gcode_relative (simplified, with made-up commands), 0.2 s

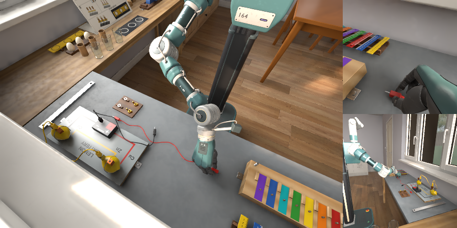R 606 95 15, 3 46 -89, 100 -6 0, 1, tips 16 34 124, 16 57 126, 7 44 69, -10 40 61, -20 39 55. Base. Camera 829 17 636, -51 -24 -83, -44 90 1

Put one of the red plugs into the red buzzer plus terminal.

G91 G1 X0.0 Y0.0 Z0.0 A0.0 B0.0 C0.0 S0.0
M100 (middle) 0.0 0.1 -2.7
M100 (ring) 0.1 -0.1 -2.5
M100 (little) -0.6 1.1 -1.4
